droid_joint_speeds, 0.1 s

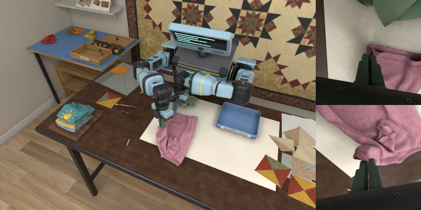R joints 132 9 -84 63 -86 97 -102, 613 -34 106, 9 4 -100, 39 92 7, 4. L joints 139 9 -94 109 -85 81 -77, 413 -49 47, 18 -7 -98, -5 99 -9, 3. Torso joints 348. Base. Camera 1247 284 900, -65 -35 -68, -46 89 -1

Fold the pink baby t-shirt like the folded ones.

[-0.01, -0.15, 0.00, 0.00, -0.08, -0.12, -0.12, 0.94, -0.01, 0.15, 0.00, 0.16, -0.08, -0.07, 0.04, 1.00, 0.002, 0.000, 0.000, 0.00]
